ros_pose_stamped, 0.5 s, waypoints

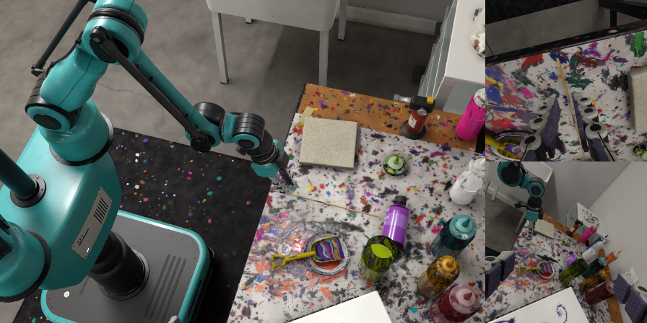R 563 -213 423, 23 90 -38, 91 -6 41, 116. L 569 239 59, 34 0 -94, 0 100 0, 19. Camera 733 -314 1289, -21 42 -88, 95 31 -8
right_pose: {position: {x: 0.5628, y: -0.2129, z: 0.4230}, orientation: {x: -0.522, y: -0.645, z: -0.507, w: 0.235}}
right_gripper: {position: 0.1160}
left_pose: {position: {x: 0.5693, y: 0.2392, z: 0.0585}, orientation: {x: 0.003, y: 0.985, z: 0.002, w: 0.173}}
left_gripper: {position: 0.0187}

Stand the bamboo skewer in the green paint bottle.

right_pose: {position: {x: 0.5632, y: -0.2125, z: 0.4225}, orientation: {x: -0.521, y: -0.645, z: -0.507, w: 0.235}}
left_pose: {position: {x: 0.5761, y: 0.2406, z: 0.0188}, orientation: {x: 0.002, y: 0.985, z: 0.002, w: 0.173}}
left_gripper: {position: 0.0131}
